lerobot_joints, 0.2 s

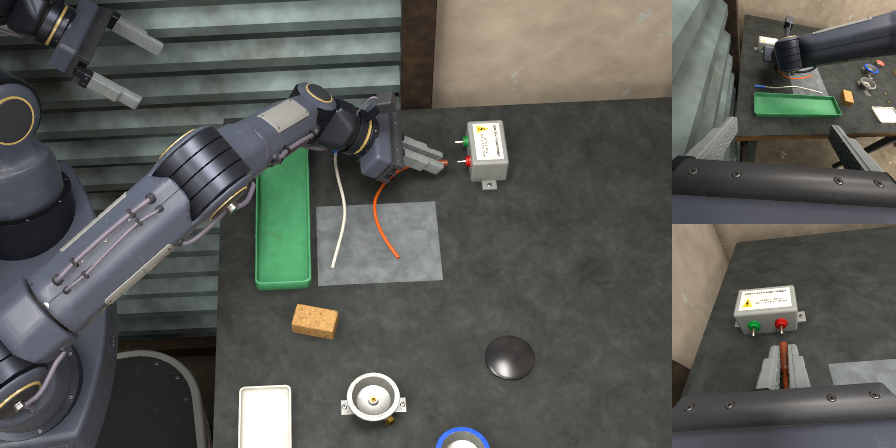R joints -31 80 10 60 77 -52 108, 677 131 29, 82 -12 -56, -14 -99 0, 9. L joints 36 -38 -14 152 51 46 76, 274 243 197, 78 -33 -53, -31 -94 14, 110. Torso joints 483. Camera 405 -882 1376, 7 57 -82, 99 -17 -4
{"right_j1.pos": -31.1, "right_j2.pos": 80.4, "right_j3.pos": 9.9, "right_j4.pos": 59.5, "right_j5.pos": 77.2, "right_j6.pos": -52.0, "right_j7.pos": 108.5, "right_grip.pos": 8, "left_j1.pos": 36.0, "left_j2.pos": -37.5, "left_j3.pos": -14.4, "left_j4.pos": 152.2, "left_j5.pos": 51.4, "left_j6.pos": 46.2, "left_j7.pos": 75.8, "left_grip.pos": 100, "t1.pos": 483.2}

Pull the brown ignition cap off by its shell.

{"right_j1.pos": -31.6, "right_j2.pos": 76.9, "right_j3.pos": 10.9, "right_j4.pos": 62.0, "right_j5.pos": 78.6, "right_j6.pos": -53.3, "right_j7.pos": 107.0, "right_grip.pos": 0, "left_j1.pos": 36.0, "left_j2.pos": -37.6, "left_j3.pos": -14.5, "left_j4.pos": 152.2, "left_j5.pos": 51.3, "left_j6.pos": 46.2, "left_j7.pos": 75.8, "left_grip.pos": 100, "t1.pos": 483.3}
